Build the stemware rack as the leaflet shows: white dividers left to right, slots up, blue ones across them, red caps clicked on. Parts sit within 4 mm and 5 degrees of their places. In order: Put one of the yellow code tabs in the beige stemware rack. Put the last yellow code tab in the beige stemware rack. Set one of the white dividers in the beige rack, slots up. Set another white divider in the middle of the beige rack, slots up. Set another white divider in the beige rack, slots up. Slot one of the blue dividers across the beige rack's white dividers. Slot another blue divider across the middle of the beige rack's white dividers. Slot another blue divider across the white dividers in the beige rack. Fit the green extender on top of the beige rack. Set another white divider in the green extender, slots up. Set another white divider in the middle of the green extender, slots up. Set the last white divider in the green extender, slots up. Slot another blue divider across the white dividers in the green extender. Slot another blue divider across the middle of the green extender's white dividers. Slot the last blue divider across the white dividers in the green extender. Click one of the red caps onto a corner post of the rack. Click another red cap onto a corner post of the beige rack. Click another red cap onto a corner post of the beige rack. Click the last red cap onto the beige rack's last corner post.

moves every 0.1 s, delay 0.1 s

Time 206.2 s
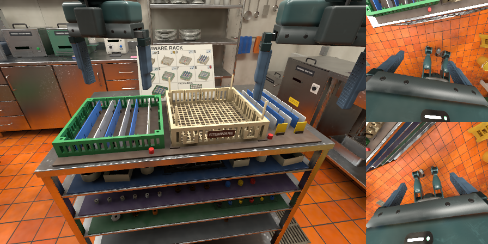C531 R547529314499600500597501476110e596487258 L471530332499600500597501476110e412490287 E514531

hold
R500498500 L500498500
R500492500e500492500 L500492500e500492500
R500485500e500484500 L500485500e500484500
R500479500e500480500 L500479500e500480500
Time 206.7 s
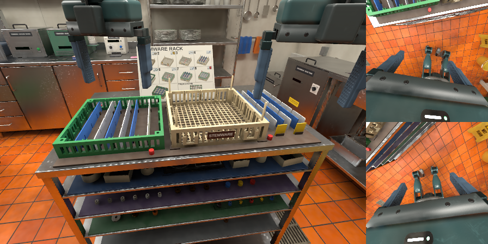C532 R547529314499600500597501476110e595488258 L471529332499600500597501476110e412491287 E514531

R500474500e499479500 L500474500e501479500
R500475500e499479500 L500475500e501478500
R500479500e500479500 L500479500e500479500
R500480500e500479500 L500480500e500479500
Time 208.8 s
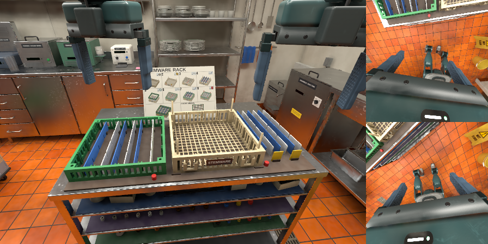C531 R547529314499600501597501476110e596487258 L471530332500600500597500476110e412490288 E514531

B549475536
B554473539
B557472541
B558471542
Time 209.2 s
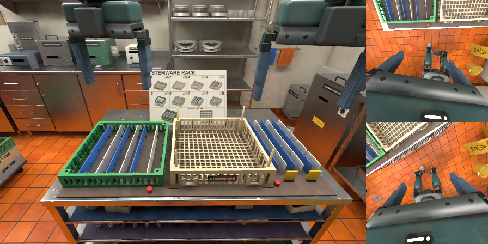C531 R547529314499600500597501476110e596487258 L471530332499600500597501476110e412490288 E514531

B558471542
B557472541
B553474539
B548476535
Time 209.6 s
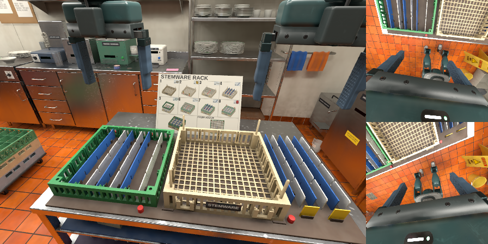C531 R547529314499600500597501476110e595487258 L471530332499600500597501476110e412490288 E514531

B542478531
B535482526
B527486520
B518491513
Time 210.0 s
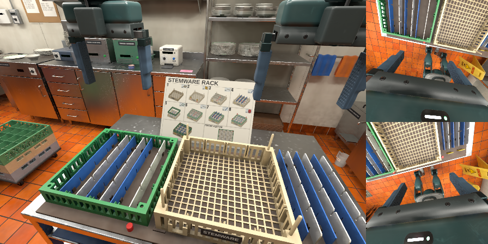C532 R547529314499600500597501476110e595487258 L470530332499600500597501476110e412490287 E514531

B508496506
hold
hold
hold
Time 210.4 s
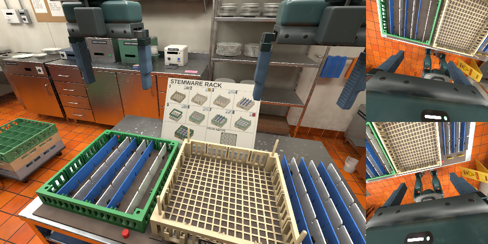C532 R547529314499600500597501476110e595487258 L471530332499600500597501476110e412490287 E514531

hold
hold
E490511
E471534
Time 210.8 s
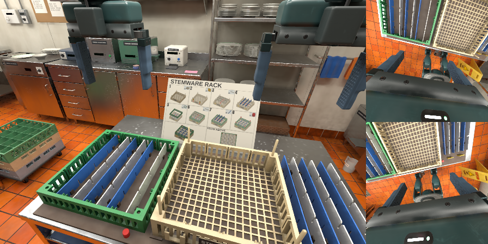C532 R547529314499600500597501476110e595487258 L471530332499600500597501476110e412490287 E514531

E451557
E444565
E456551
hold
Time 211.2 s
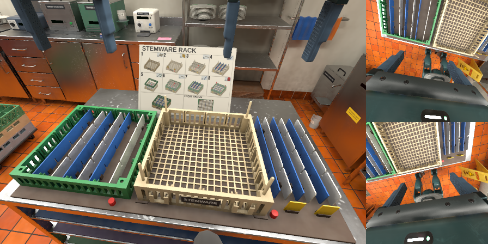C544 R529524323499600500600501495110e588482277 L451525325499600500600501495110e402485271 E503544

hold
hold
hold
hold
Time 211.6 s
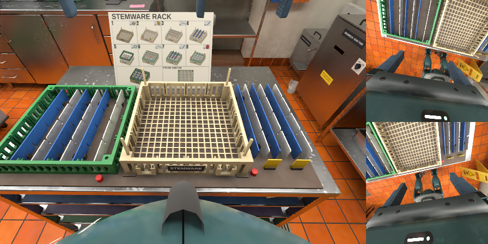C548 R524523325499600500600501501110e585481283 L445523323499600500600501501110e400483266 E500548

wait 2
L501500500
L503501501500498498500
L508503502499496495500
L512505502498494492500
L517506503498492490500
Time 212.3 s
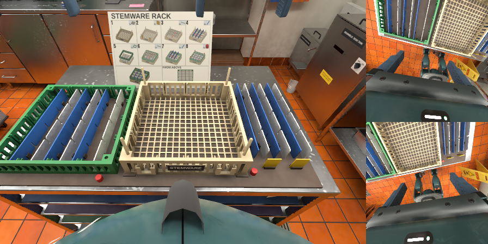C548 R524523325499600500600501501110e585481283 L447524323503600499600497504110e400484266 E500548

L522506504497489487500e499503504
L526506505496486485500e499504504
L530505506494483482500e498506506
L534502507491480479500e497508508
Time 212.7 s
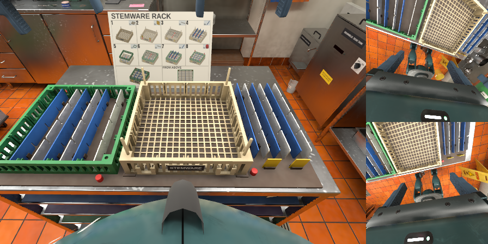C548 R524523325499600500600501501110e585481283 L456527325522598497595479521110e399486268 E500548

L535499510488477477500e497509509
L536496513486474476500
L536493516482471474500
L535488520477468472500
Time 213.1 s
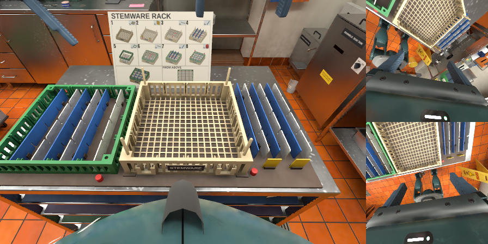C548 R524523325499600500600501501110e585481283 L472527330554584495570457557110e398489272 E500548

L530484527473466471500
L524483533468464470500
L516483540463462468500e495514508
L507485547460462467500
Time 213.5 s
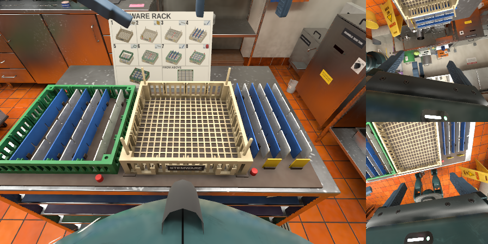C548 R524523325499600500600501501110e585481283 L486520343588547507504478597110e396497278 E500548

L496490554456461466500
L485498559452461465500
L474508560450462463500
L467517557448462461500
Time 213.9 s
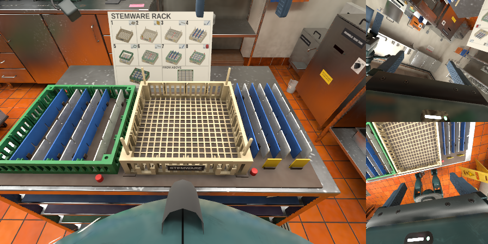C548 R524523325499600500600501501110e585481283 L485517364591518537459544580110e394502281 E500548

L464525551447463459500
L467529540448465458500
L474530526450468459500
L482530514452471460500
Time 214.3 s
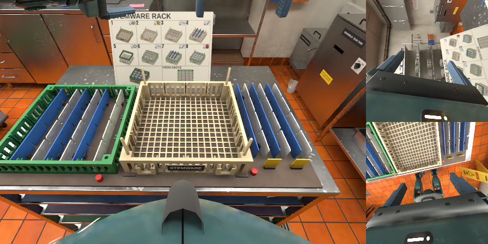C548 R524523325499600500600501501110e585481283 L469529387564514575493599488110e393510284 E500548

L490532503454474462500
L496536493455476465500
L500539484455477468500
L505541476454477471500e500507503
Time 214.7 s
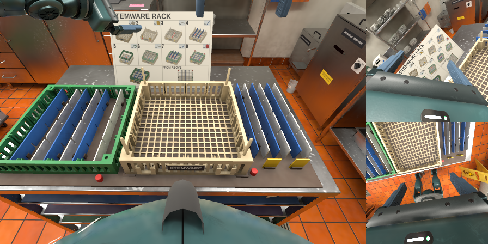C548 R524523325499600500600501501110e585481283 L465544387547539579557555439110e393512285 E500548

L509540468455478474500
L512537460456480477500
L513531455457481481500
L512527453458483485500
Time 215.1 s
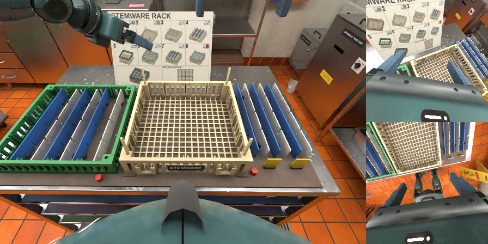C548 R524523325499600500600501501110e585481283 L468558374544566561584492447110e393514286 E500548

L508521455460485489500
L499516460464488493500
L487512471470492496500
L473509487478496498500
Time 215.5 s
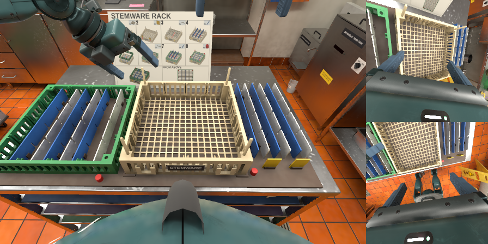C548 R524523325499600500600501501110e585481283 L472568354548584525588455486110e393516287 E500548

L464507500486499499500
L463507506492501500500
L467507506495502500500
L472505504497502500500
